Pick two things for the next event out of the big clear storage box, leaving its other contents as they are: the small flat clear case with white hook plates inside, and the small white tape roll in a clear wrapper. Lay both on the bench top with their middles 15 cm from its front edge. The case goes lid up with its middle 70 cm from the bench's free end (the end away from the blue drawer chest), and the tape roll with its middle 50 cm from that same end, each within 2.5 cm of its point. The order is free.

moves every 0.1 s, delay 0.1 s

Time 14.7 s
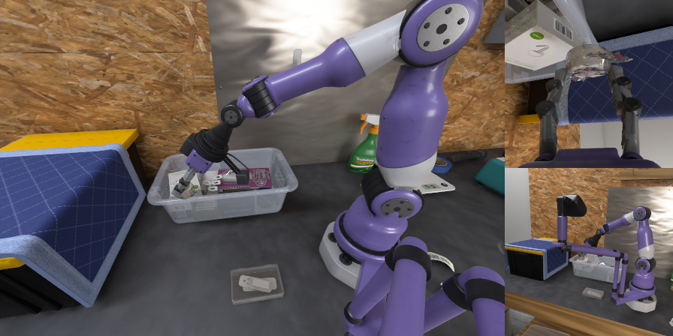C535 R462566328439579503490497401038

R489506448500485500500
R490514450500485500500
R490524454499486500500
R491532458499488500500
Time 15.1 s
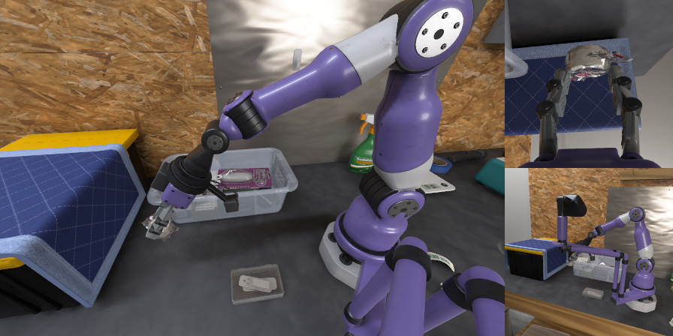C535 R456573303440579488515497401038

R493538463499490501500
R494541468499492501500
R496541479500495500500
R498539490500497500500
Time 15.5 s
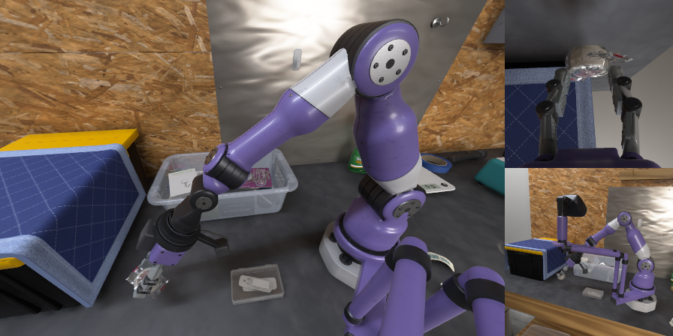C535 R454590289442579481527497404038

R500529496
R500518499
R500509501
hold
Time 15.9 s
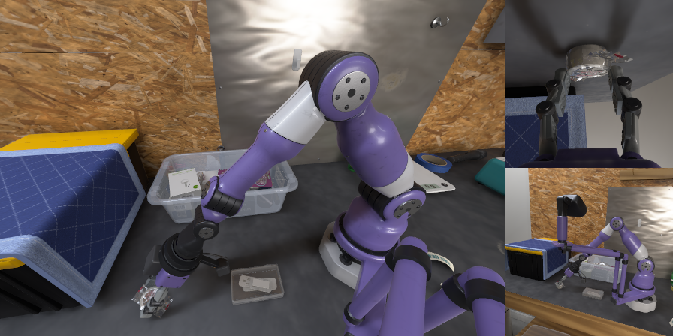C535 R453599288442579480528497404038

hold
R500501500500500500519
hold
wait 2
R500500501
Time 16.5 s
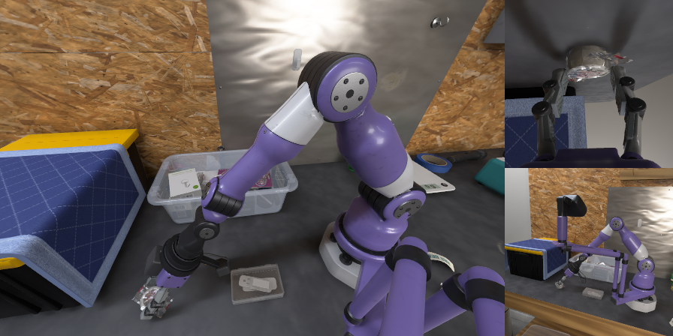C535 R454599288442579480528496404052

hold
R500494500
R501483500500500499500
R507472501501500496500
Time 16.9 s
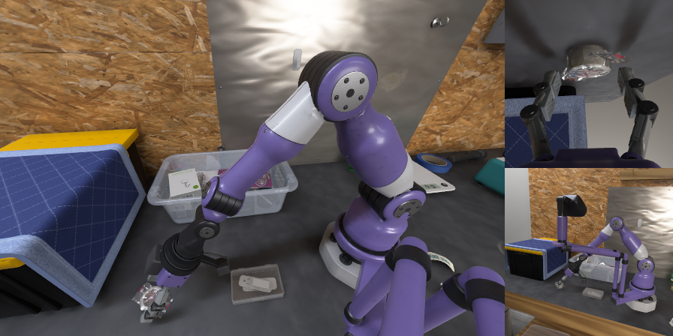C535 R454598288441578480528496404057

R516465504502500492500
R520467504502500491500
R517477503501500492500
R511487502501500495500
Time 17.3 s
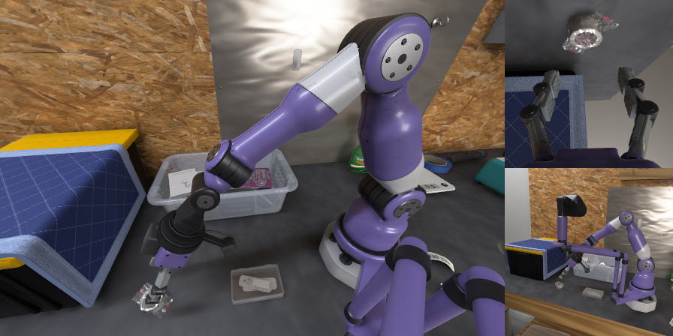C535 R460584290449584482528496404057

R505495501
hold
hold
hold
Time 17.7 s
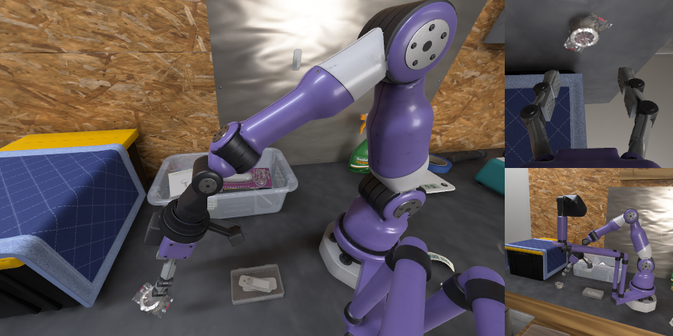C535 R463581290453586482528496404057

hold
hold
hold
hold
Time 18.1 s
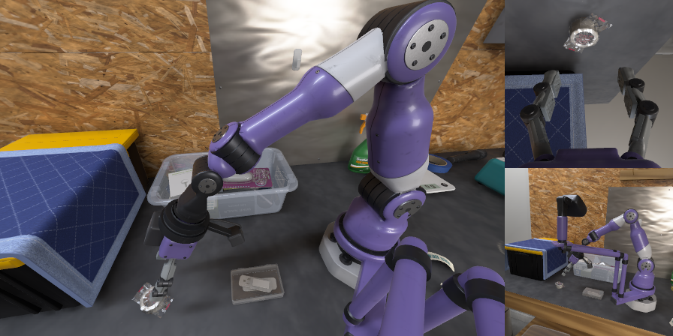C535 R463581290453586482528495404057

hold
hold
hold
hold
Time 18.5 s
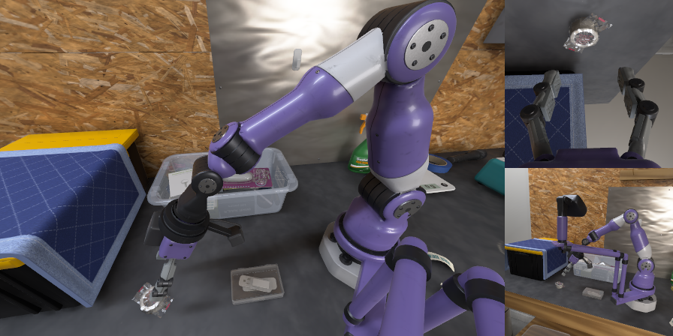C535 R463581290453586482528495404057

done
